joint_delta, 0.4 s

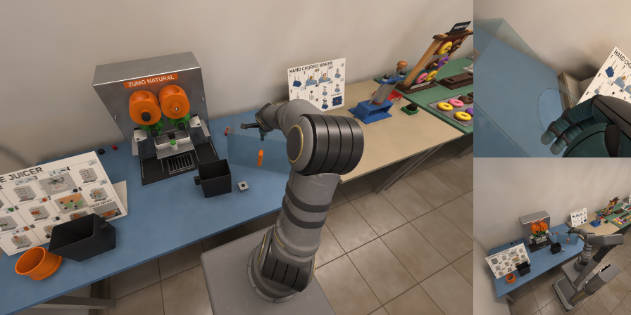R joints 41 17 24 111 -45 23 52, 505 -176 238, 0 -1 -100, 82 -57 1, 23, tips 13 23 104, 18 59 105, 3 59 105. Torso joints 578. Base. Camera 12 131 786, 60 -23 -77, -36 -93 0

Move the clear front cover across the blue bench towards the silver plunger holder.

R477514476508462482541485t501514496i499491498m500494498 B500500500
